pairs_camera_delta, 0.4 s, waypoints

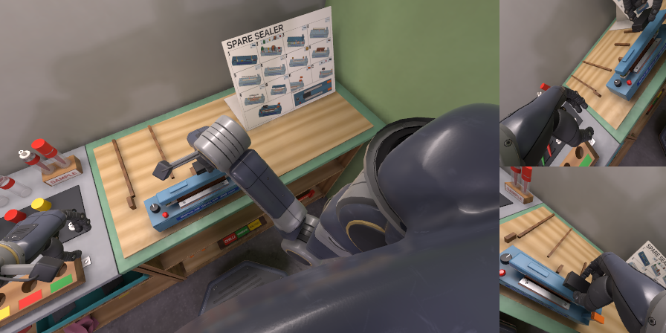R -111 -11 583, 0 50 87, -50 -75 43, 14, tips 15 26 124, 15 65 125, 7 44 63, -10 43 56, -22 42 51. L -359 154 482, 0 50 87, 14 86 -49, 38, tips 15 -21 124, 24 -74 125, 6 -73 125, -10 -40 66, -21 -39 59. Base. Head -30 60. Camera 681, 0 -50 -87

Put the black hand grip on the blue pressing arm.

R: position x=-68 y=+43 z=-4 rotation rx=-0.2 ry=-0.2 rz=+0.1 grip=-14 thumb thumb_x=+1 thumb_y=+10 thumb_z=-3 index index_x=+1 index_y=-10 index_z=-3 middle middle_x=+0 middle_y=+0 middle_z=+0 ring ring_x=+0 ring_y=-1 ring_z=+0 little little_x=+1 little_y=+0 little_z=+0 | L: position x=+0 y=+0 z=+0 grip=-1 thumb thumb_x=+0 thumb_y=+0 thumb_z=+0 index index_x=+0 index_y=+0 index_z=+0 middle middle_x=+0 middle_y=+0 middle_z=+0 ring ring_x=+0 ring_y=+0 ring_z=-1 little little_x=+0 little_y=+0 little_z=-1 | base forward=+0 left=+0 turn_left=+0.0
